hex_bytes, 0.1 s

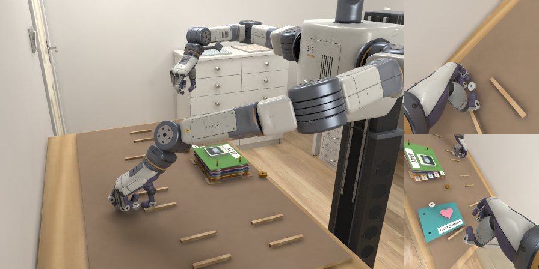R -65 371 1279, -1 100 0, -58 -1 -81, 19, tips 17 23 107, 17 71 107, 6 43 74, -10 40 66, -22 39 59. L -176 514 748, -1 100 0, 99 1 17, 19, tips 16 -23 106, 17 -70 107, 6 -43 74, -10 -40 66, -22 -39 60. Base. Camera 518, -1 39 92, 100 2 0

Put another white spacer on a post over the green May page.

800800800800800800CD8800800800800800800800800800800800800800800800800800800800800800D8D8007BF7FF80583A803800800800800800800800800800800800800
